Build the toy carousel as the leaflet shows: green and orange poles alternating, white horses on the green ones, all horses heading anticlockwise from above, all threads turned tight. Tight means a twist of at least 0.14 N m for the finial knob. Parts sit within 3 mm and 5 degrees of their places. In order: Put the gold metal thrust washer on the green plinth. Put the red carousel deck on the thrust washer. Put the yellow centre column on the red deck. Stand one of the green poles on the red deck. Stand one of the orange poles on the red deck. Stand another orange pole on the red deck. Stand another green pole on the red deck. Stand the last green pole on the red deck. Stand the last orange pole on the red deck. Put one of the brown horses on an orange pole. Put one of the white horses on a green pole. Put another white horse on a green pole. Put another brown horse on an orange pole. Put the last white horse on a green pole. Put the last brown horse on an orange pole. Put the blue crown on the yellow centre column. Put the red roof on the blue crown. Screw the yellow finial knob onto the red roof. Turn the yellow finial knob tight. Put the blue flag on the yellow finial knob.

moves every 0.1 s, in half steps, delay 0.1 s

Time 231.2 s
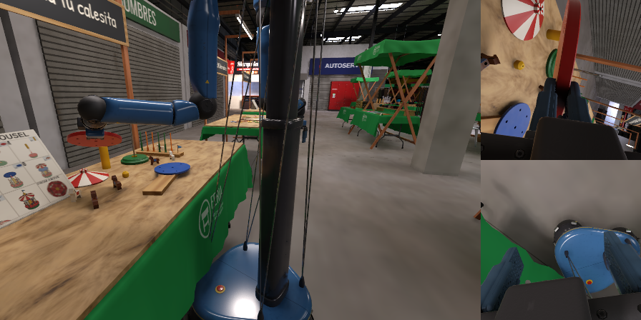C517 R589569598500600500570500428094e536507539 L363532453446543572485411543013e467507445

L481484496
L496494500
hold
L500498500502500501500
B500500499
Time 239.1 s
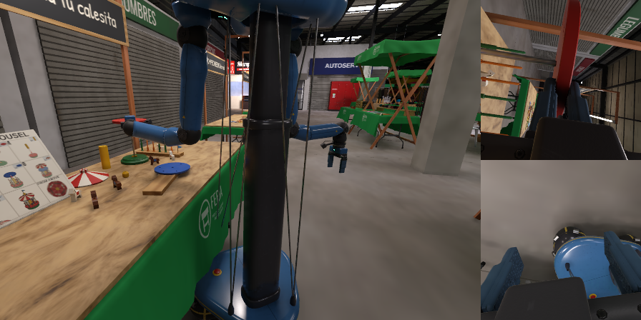C517 R636600551500600500525500403094e560538526 L345537563454499589501400499013e447538482

L501550498
L500562500
L500568500
L500568500
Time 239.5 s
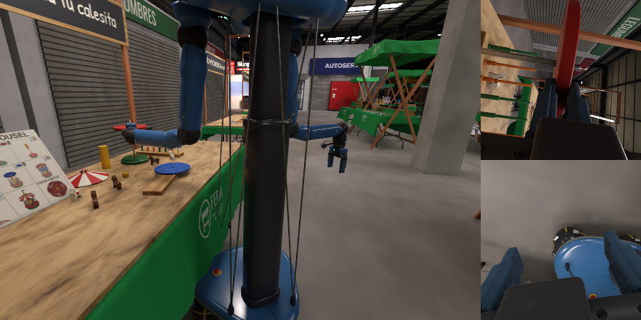C517 R636600551500600500525500403094e560538526 L345550563454499589501400499013e445538482

L500568500
L501570498
L501570498
L500568500
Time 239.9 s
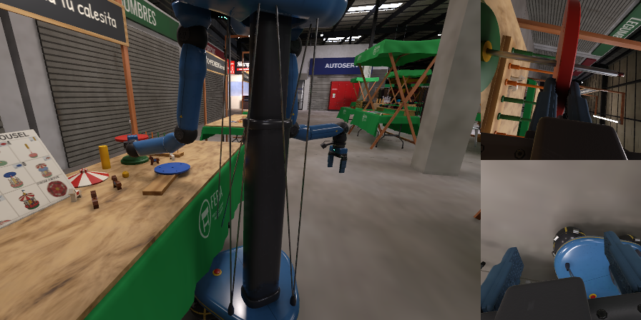C517 R636600551500600500525500403094e560538526 L345566562454499589501400499013e440537484

L500570500
L500564500
L500556500
L500542500
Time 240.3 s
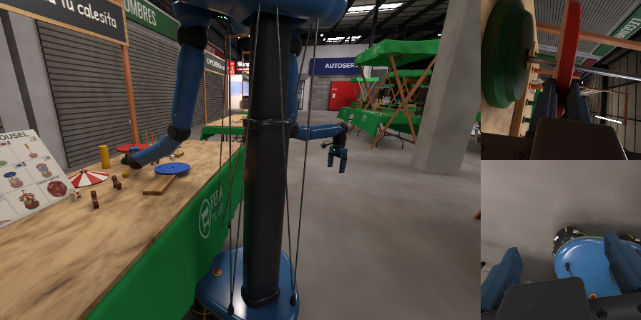C517 R636600551500600500525500403094e560538526 L345579562454499589501400499013e434535487

L500526500
L501512498
hold
hold
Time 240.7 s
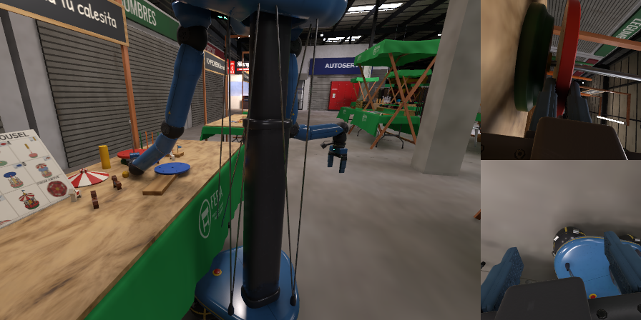C517 R636600551500600500525500403094e560538526 L345587562454499589500400499013e427533489

hold
hold
L502496501
L502494501
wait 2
